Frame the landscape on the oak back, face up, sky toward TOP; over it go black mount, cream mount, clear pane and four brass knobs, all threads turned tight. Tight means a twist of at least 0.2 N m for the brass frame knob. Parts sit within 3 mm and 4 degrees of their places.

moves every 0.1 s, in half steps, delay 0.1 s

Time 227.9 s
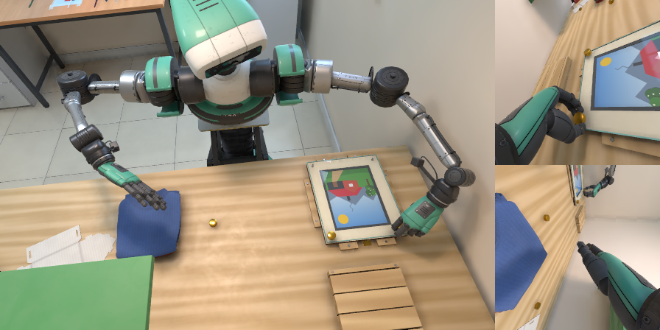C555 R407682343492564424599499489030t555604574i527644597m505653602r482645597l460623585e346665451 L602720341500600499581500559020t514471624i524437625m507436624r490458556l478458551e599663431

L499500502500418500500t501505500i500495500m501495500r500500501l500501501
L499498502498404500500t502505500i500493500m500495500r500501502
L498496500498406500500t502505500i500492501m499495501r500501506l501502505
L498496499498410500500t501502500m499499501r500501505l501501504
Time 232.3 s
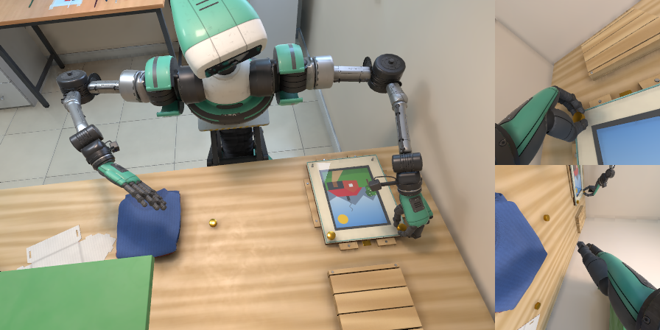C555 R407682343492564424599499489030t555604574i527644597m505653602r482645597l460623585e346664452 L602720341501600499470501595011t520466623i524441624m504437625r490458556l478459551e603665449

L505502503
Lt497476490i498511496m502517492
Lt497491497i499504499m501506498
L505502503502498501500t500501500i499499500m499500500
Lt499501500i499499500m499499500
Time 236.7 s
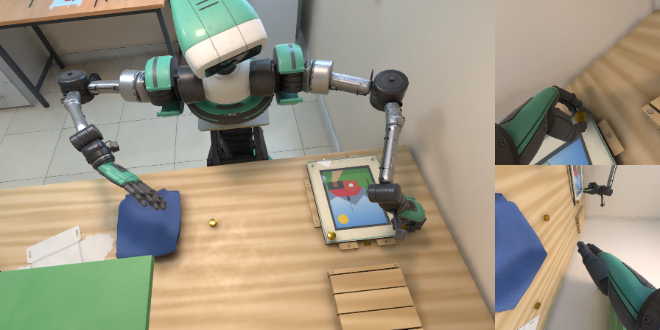C555 R407682344492564424599499489030t555604574i527644597m505653602r482645597l460623585e346664452 L602720341501600500400501499015t518468624i527439625m508438625r491460561l480461555e596660424

L500502500500506500500t502462480i494521491m497520490l500500498
L499502502500512502500t502463481i496521491r499499498
L499504504500518502500t502464483i497520492m496519491l500499498
L501504504502514500500
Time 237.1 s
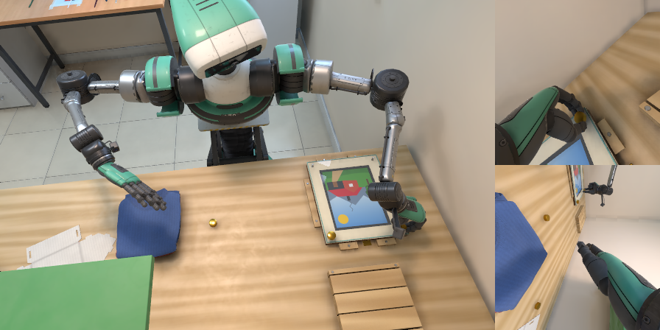C555 R407682343492564424599499489030t555604574i527644597m505653602r482645597l460623585e346664452 L602720341500600499400500505016t517468624i523438625m507437625r490460558l479461553e597660425

Lt501466484r500499499
hold
Li496519492r500499499l500499499
L499504504500502502500
L501504504500516502500
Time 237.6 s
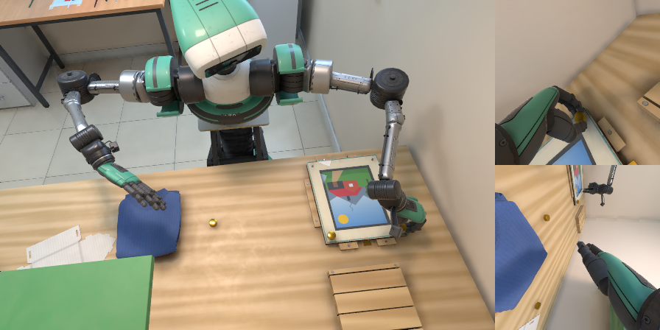C555 R407682343492564424599499489030t555604574i527644597m505653602r482645597l460623585e346664452 L602720341501600499400501509016t518469624i524438625m507438625r490459557l479460551e597661426

L501504504500528502500t499466484r500498499l500499500
L499504504502522500500
Lt497465483i498521492
hold
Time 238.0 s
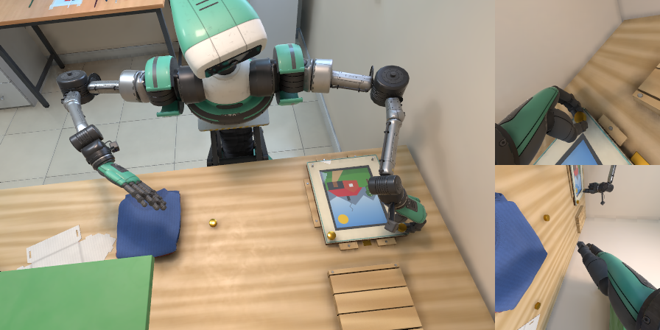C555 R407682344492564424599499489030t555604574i527644597m505653602r482645597l460623585e346664451 L602720341501600499403501522016t519469624i522437625m506439625r490457556l478458551e599661430

hold
L501504504500516502500
L501504504500530502500t495465483
L501504504500524502500
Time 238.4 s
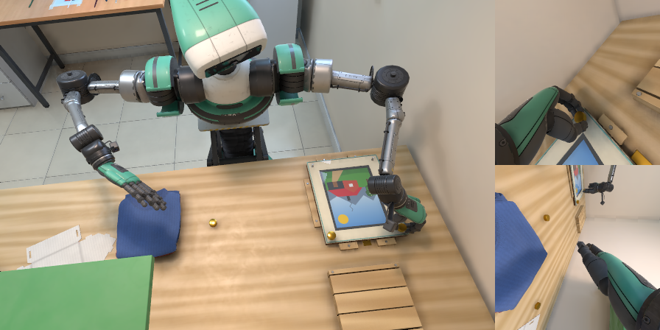C555 R407682343492564424599499489030t555604574i527644597m505653602r482645597l460623585e346664451 L602720341501600499404501526015t519469624i523437625m506439625r490457556l478458551e599661431

hold
L499504502502504500500t492465484i497520492m499516492
hold
hold
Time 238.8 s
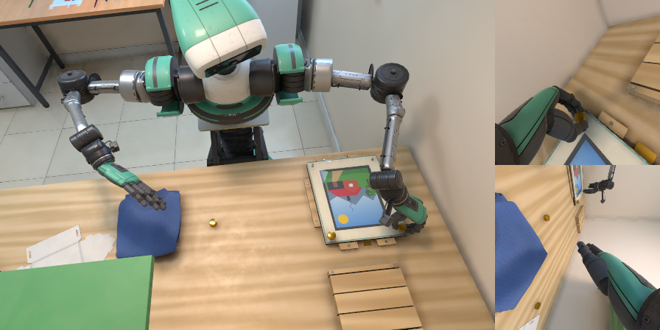C555 R407682343492564424599499489030t555604574i527644597m505653602r482645597l460623585e346664452 L602720341501600499407501536015t520469624i523437625m506439625r490457556l478458551e600662434

L501504504502516501500t491466484i498521492
L501504504502530501500
L501504504500524502500
Lt491467484i496519493
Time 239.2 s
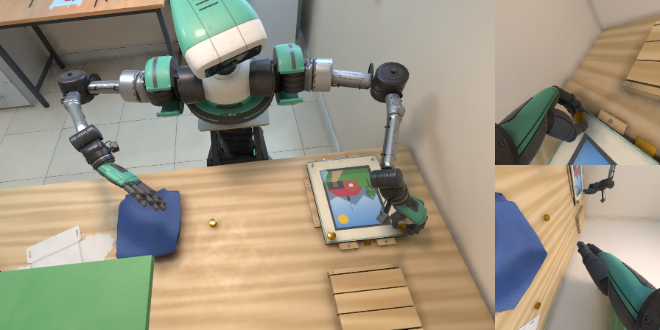C555 R407682343492564424599499489030t555604574i527644597m505653602r482645597l460623585e346664452 L602720341501600499411501545015t519468624i525438625m505439625r490457556l478458551e601662436

Lt490467484i495518493
L503504505502502500500t491468485i495515494
L504504507t492469485m501518491
L504504507502504500500t493468485m501519491
